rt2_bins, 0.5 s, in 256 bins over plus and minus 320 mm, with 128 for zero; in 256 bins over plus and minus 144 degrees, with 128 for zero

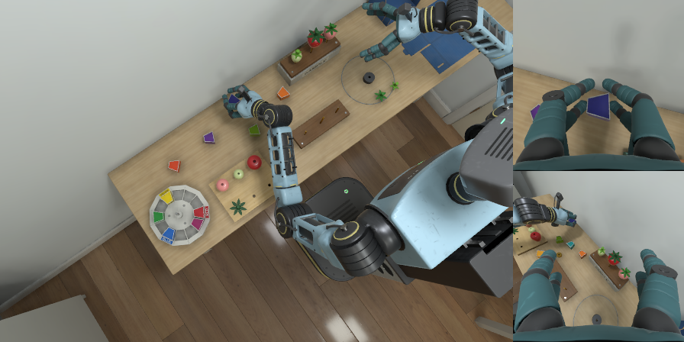R 487 -175 347, 58 57 -58, 77 -63 14, 112, tips 19 -66 131, 19 66 131, -19 66 131, -19 -66 131. L 636 193 116, 78 24 -58, 29 -96 -1, 9, tips 19 13 131, 19 -13 131, -19 -24 131, -19 23 131. Base. Camera 221 403 1213, 15 -12 -98, -58 -81 1

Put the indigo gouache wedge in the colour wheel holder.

0 128 129 128 128 128 128 0 128 128 128 128 128 128 128 128 128 128 128 128 128 129 128 128 128 128 234 128 128 128 128 128 128 128 128 128 128 128 128 128 168 128
